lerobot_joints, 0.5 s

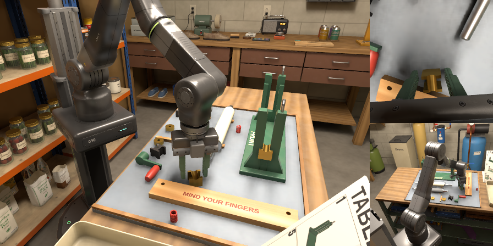R joints -11 50 75 -1 55 43, 627 40 36, 0 -1 -100, 52 85 -1, 48. Torso joints 470. Base. Camera 1025 -314 468, -68 56 -47, 64 77 -1
{"j1.pos": -10.7, "j2.pos": 49.7, "j3.pos": 75.1, "j4.pos": -0.5, "j5.pos": 55.3, "j6.pos": 42.5, "grip.pos": 43, "t1.pos": 469.7, "forward.pos": 0.0, "left.pos": 0.0, "turn_left.pos": 0.0}

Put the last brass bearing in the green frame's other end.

{"j1.pos": -10.6, "j2.pos": 49.7, "j3.pos": 75.0, "j4.pos": -0.5, "j5.pos": 55.4, "j6.pos": 42.4, "grip.pos": 28, "t1.pos": 469.7, "forward.pos": 0.0, "left.pos": 0.0, "turn_left.pos": 0.0}
